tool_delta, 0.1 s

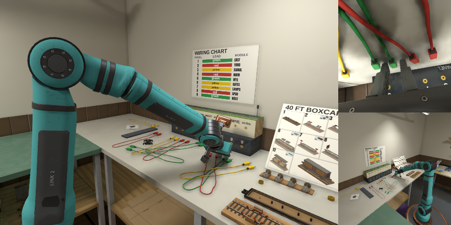R 254 398 858, 44 71 55, -78 0 62, 21. Camera 417, 0 21 98, 100 0 0

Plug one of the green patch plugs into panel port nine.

R499500500500500500479
